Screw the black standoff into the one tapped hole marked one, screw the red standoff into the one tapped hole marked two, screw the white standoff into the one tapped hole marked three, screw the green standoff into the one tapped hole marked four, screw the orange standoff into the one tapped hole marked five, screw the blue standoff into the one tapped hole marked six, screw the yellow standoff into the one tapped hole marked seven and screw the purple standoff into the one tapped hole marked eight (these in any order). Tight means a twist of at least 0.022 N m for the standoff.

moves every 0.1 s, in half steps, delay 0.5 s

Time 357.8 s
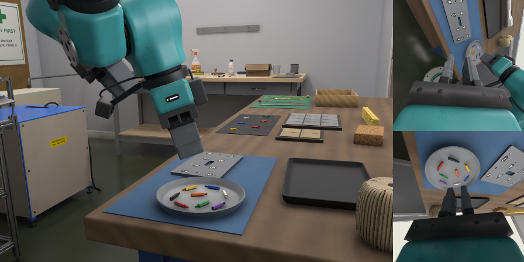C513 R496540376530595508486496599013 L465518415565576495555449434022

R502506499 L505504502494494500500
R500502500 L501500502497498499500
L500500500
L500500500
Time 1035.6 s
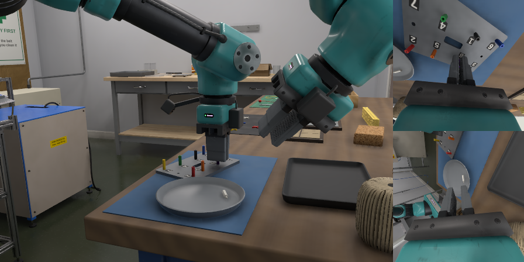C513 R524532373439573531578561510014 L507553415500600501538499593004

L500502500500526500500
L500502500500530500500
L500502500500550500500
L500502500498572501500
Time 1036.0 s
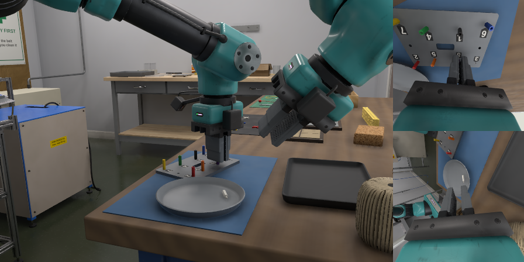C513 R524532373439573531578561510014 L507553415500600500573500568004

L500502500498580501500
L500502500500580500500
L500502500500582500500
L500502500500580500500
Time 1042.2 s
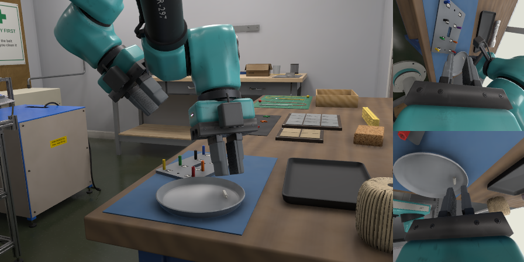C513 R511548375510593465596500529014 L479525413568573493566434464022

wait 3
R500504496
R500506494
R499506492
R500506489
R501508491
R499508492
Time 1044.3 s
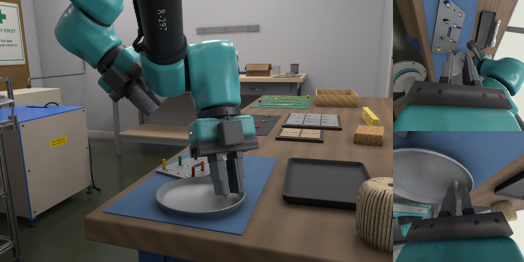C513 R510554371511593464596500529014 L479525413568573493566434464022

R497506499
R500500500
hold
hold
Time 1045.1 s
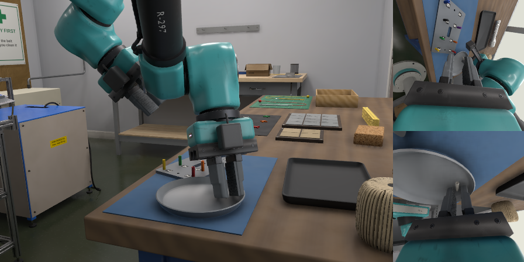C513 R510555370511593464596500529014 L479525413568573493566434464022

R497500499500500500486
hold
hold
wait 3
R500490500
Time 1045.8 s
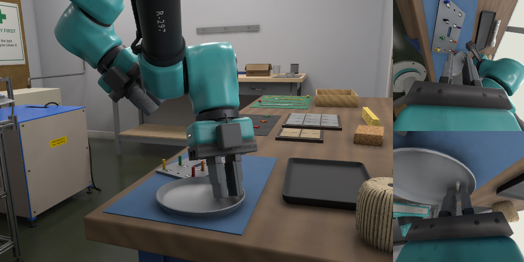C513 R510555370511593464596500529008 L479525413568573493566434464022

R500478500
R500466504505496507500
R500462511509494513500
R497466520516490526500 L502500499
R494476530525484537500 L507502495
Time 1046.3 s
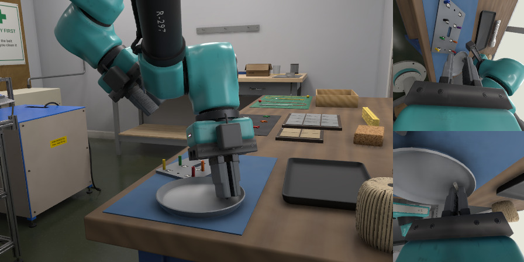C513 R510555370511593464596500529005 L479525413568573493566434464022

R495484536534480545500 L526508484
R494492541540478549500 L545514472
R495498543547478549500 L559520464
R495498543550478547500 L564520460
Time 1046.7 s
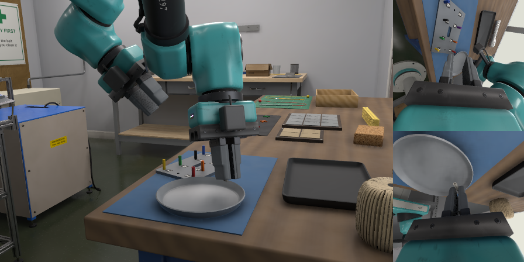C513 R509548372505595469594505533005 L479525413568573493566434464022

R495496543551478543500 L562520461
R494494541552480540500 L554516467
R498494533546486531500 L534512478
R499494524535492523500 L517504489
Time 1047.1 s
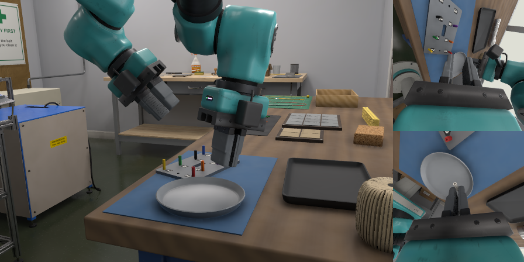C513 R508545380475597493583525551005 L486527409568573493566434464022

R498498516520494514500 L506502498
R500500506511498506500
hold
hold
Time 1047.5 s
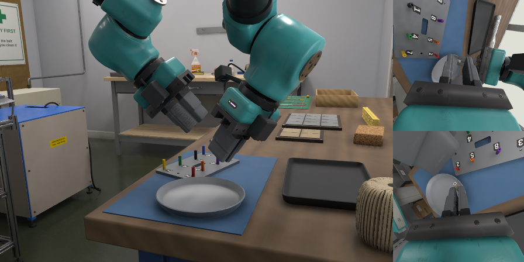C513 R507544388449584519567525570004 L498531401568573493566434464022

hold
hold
hold
hold
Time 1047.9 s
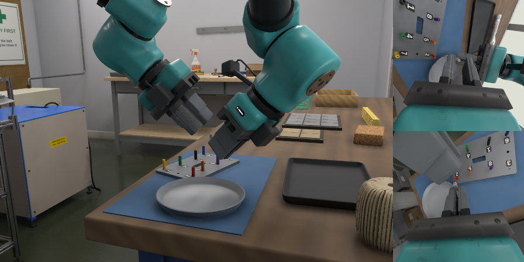C513 R507543391439573531561519577004 L500532400568573493566434464022

hold
L502502499
L504504499502500499500
L508506499
L510508498502498499500
L510512498
L510512498
L513512499
L510510498
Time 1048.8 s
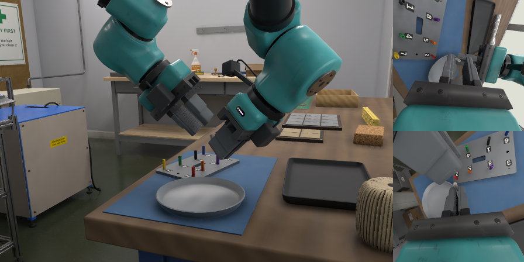C513 R507543391439573531561519577004 L500532400568573493566434464022

L506508500
L504504500
hold
L502500499
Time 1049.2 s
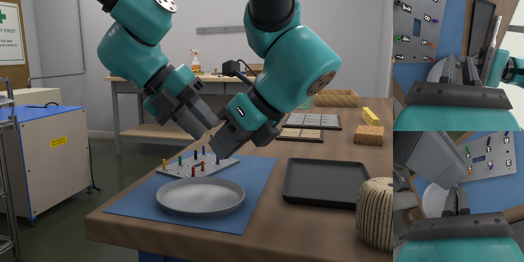C513 R507543391439573531561519577004 L502534400569572494566434464022

L502500499500500500478
hold
hold
L498502501
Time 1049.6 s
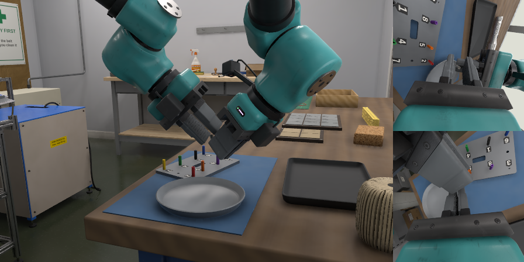C513 R507543391439573531561519577004 L504536400569572494566434464022

hold
hold
hold
hold
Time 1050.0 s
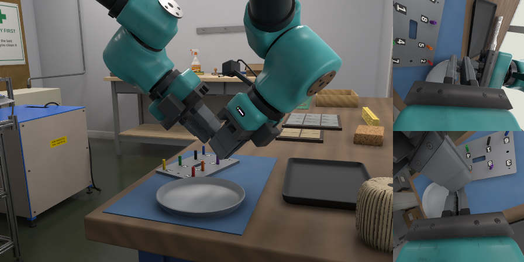C513 R507544391439573531561519577004 L505536399569572494566434464008

R501498502501500502510
R501498502501500502509
R500500500500500500500
hold
R503500497
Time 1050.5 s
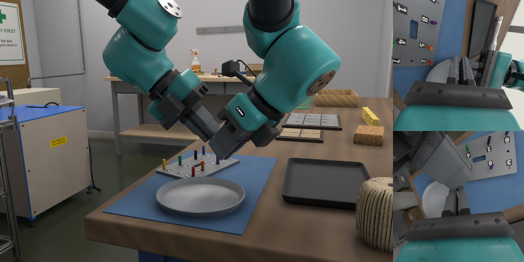C513 R507544391439573530561519577005 L504536400569572494566434464005

R510500492
R526490477 L505500509507502502500
R545476455 L510502522518506508500
R554466445 L517504534529510515500
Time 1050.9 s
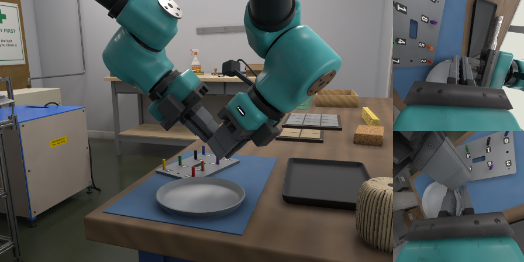C513 R507543392439573530561519577014 L504536399569572494566434464004

R547468450 L522506541534512517500
R542470452 L525508544537514518500
R537470456 L525508544538514520500
R525480471 L527512548539514524500
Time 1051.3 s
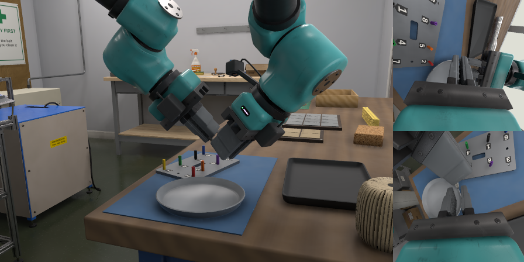C513 R508543390439573530561519577014 L504536400569573495566435463004

R514490486 L528516551540516525500
R508496493 L526520550538516526500
R505496496 L520524542530514523500
R502498499500500500540 L514530531522510517500
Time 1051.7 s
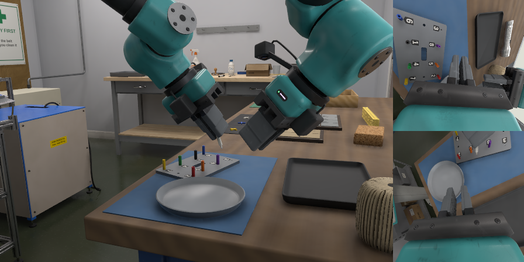C513 R519536379439573531561519577014 L508537407560580505569452446004

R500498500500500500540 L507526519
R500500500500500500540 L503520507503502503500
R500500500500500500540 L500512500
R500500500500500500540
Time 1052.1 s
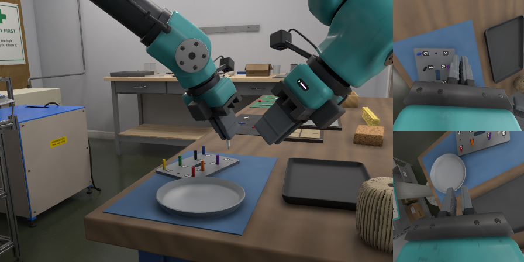C513 R524533373439573531561519577014 L514540418547586523567483428004

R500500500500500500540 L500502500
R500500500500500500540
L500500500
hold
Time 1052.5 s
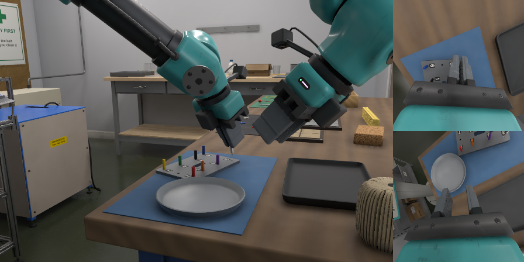C513 R524532373439573531561519577036 L517546424539587531563499422004

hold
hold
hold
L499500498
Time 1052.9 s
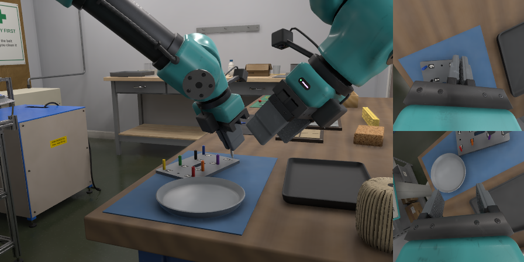C513 R524532373439573530561519577072 L517547423539587531563500422004

L499502496
L498504494
L496504495
hold
L500504500
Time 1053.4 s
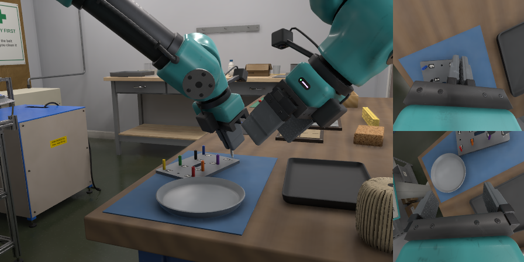C513 R524532373439573531561519577094 L517547423539587531563500422004

L503504503
L503504503
L503502503
L504502505
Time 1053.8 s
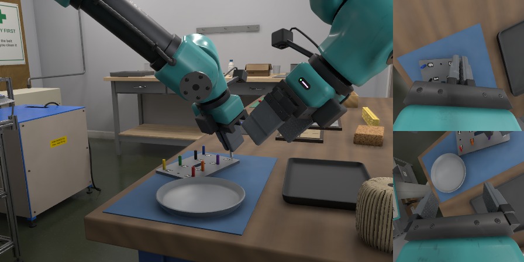C513 R524532373439573531561519577094 L516547422539587531563500422004

hold
L500500500
hold
L500500500
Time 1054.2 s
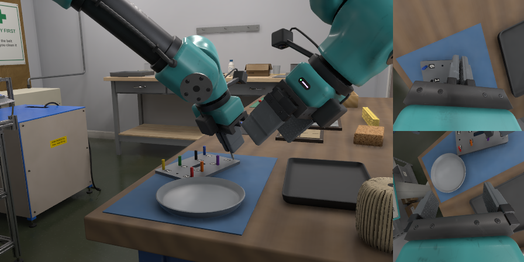C513 R524532373439573531561519577094 L516548423539587531563500422004

hold
hold
hold
L503502503498514505500
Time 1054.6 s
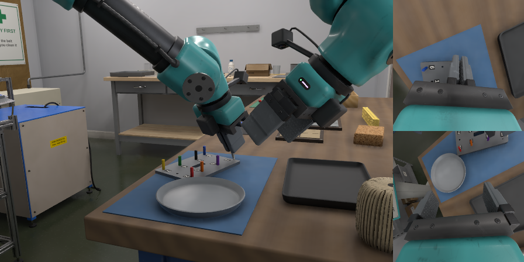C513 R524532373439573531561519577094 L517548423539587531563500422004

L504502505495528508500
L504502500495540508500
L505502496498546505500
L504502494500550500500
L502502493501552491500
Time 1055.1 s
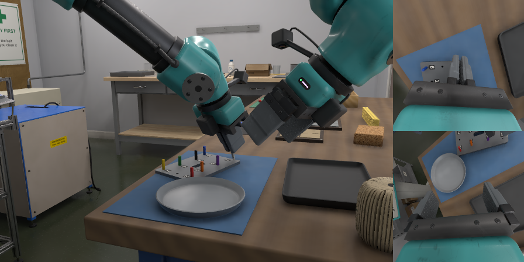C513 R524532373439573531561519577094 L517548423539587531563500422004

L498500494502550484500
L496500495502552484500
L496500495499558487500
L498500494498558494500
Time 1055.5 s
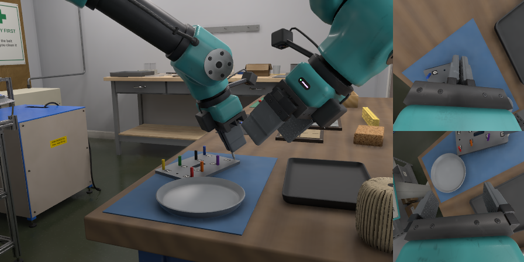C513 R524532373439573531561519577094 L518548423541590518539500408004

L500502496500548506500
L503500497504534511500
L502496499503516507500
L500492500501504502500
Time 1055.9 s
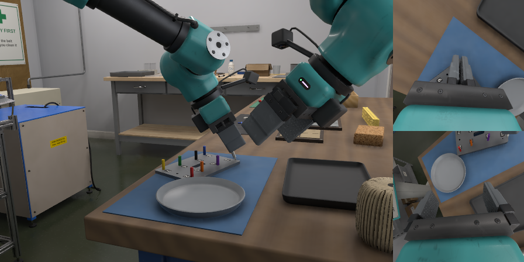C513 R524532373439573531561519577094 L518548422551586503507500400004

hold
hold
hold
hold
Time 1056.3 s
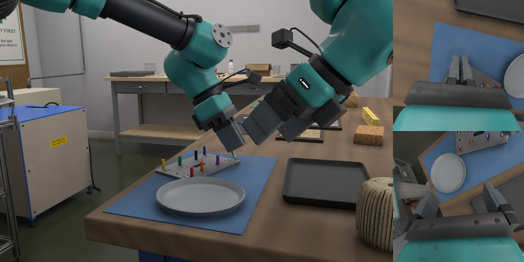C513 R524532373439573531561519577094 L517548421549586484468500405004

hold
L500498500
L500496500500498500500
L501494502501488502500
L501496502500474506500
L501498502501456508500
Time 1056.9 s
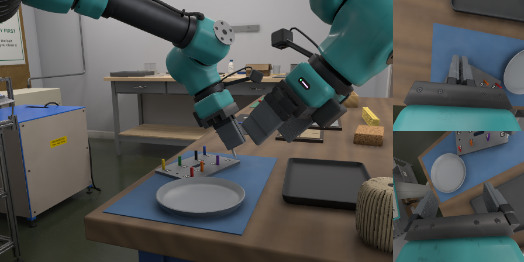C513 R524532373439573530561519577094 L518547421547587482464500407004

L499502503503442507500
L499502503503438503500
L499502503503444501500
L499500503503448501500
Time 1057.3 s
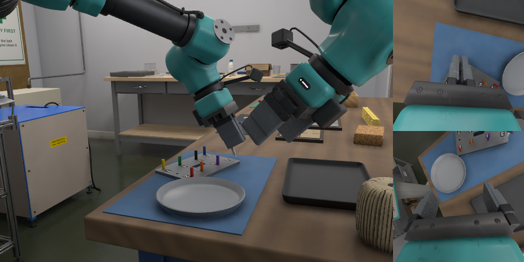C513 R524532373439573531561519577094 L517546421547587484468500405004

L499502503502450499500
L501500502502454495500
L501502502503456492500
L500502500503462492500
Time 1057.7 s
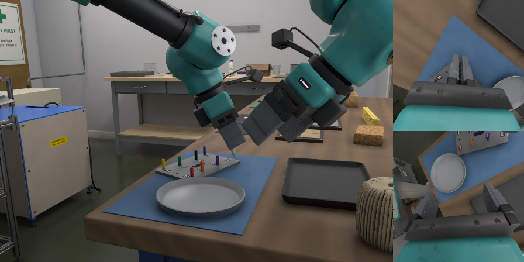C513 R524532373439573530561519577094 L517547422545589506512500401004

L498500501502472495500
L498500501500480496500
hold
L501500502
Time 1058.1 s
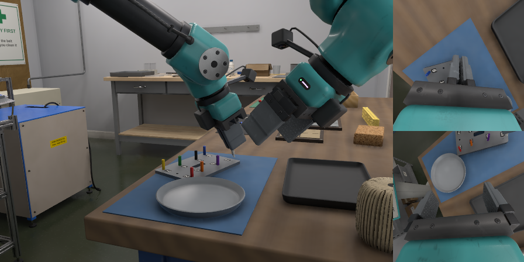C513 R524532373439573531561519577094 L517547422541588523547501412004

hold
hold
hold
hold
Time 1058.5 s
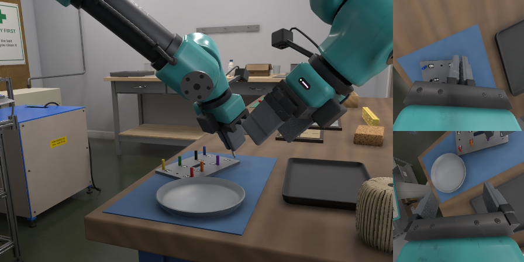C513 R524532373439573531561519577094 L517547422539586531562500422004

hold
L499500498
L497502497
L496504495
L496506495
L497504497
L500504500
L501504504
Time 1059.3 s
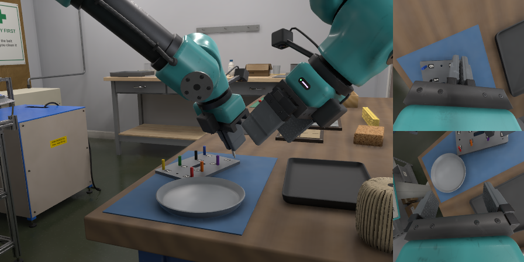C513 R524532373439573531561519577094 L517547422539586532563500422004

L503504503
L503502503
L500500500
hold
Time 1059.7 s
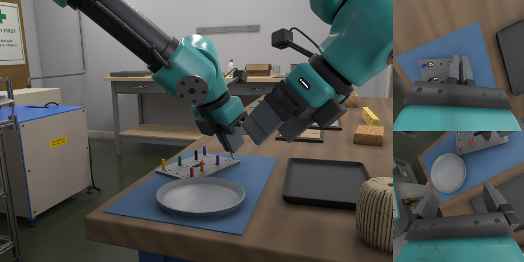C513 R524532373439573531561519577094 L516548421539586532563500422004

hold
hold
hold
hold
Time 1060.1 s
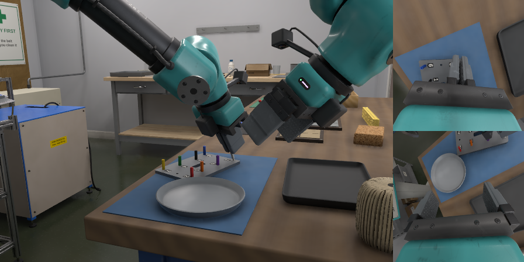C513 R524532373439573531561519577094 L517548422539586532563500422004

L500502500496512506500
L500502500494524511500
L501502497494534511500
L503502497495544510500
L503502497496548506500
L500502496500548494500
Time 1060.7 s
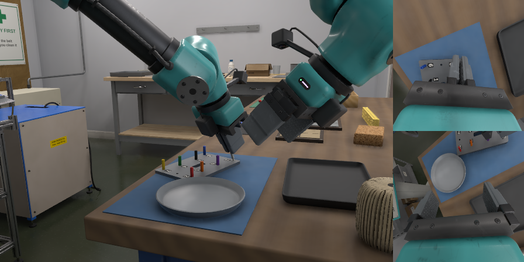C513 R524532373439573531561519577094 L516548422539587531562500421004

L497500497504546481500
L495500498504544477500
L493500498503548480500
L495502498501552485500
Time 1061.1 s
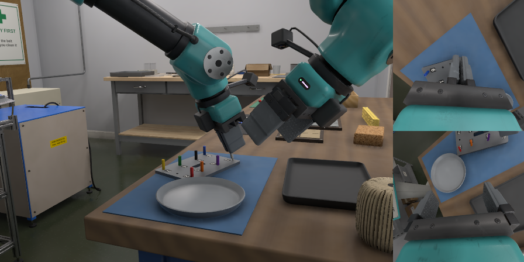C513 R524532373439573531561519577094 L517548421539591516537500407004

L497500499500554494500
L502502499501546508500
L504500499505532518500
L504496499504516511500
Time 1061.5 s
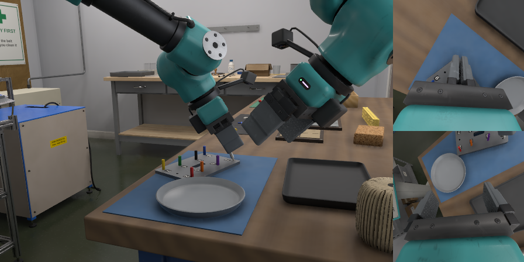C513 R524532373439573531561519577094 L516548420554584502503500400004

L502492499
hold
L500498500
hold
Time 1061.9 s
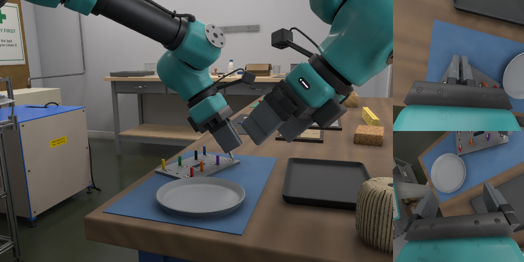C513 R524532373439573531561519577094 L516548420551585483468500405004

hold
hold
L500498500
L500496500501498502500
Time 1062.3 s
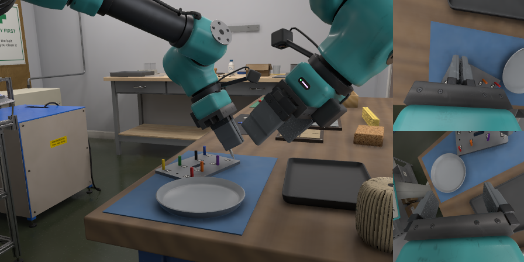C513 R524532373439573530561519577094 L516547420547586482464500407004

L500494500500488504500
L501494502500474504500
L501498502500456506500
L499502503501442508500
L499502503502440506500
L501500502503444503500
L501500502503448501500
